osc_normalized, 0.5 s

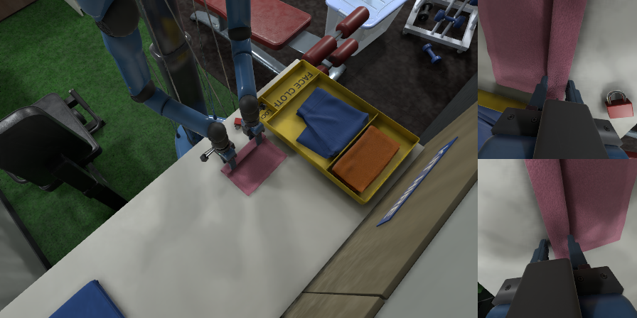R 360 -142 23, 21 0 -98, 98 0 21, 40. L 360 20 23, 21 -3 -98, -98 0 -21, 38. Base. Camera 783 -437 1206, -31 26 -91, 70 71 -4

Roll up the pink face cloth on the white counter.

[0.004, 0.000, -0.043, 0.003, 0.051, -0.009, 0.30, 0.005, -0.001, -0.042, 0.003, 0.055, -0.001, 0.31, 0.000, 0.000, 0.000]
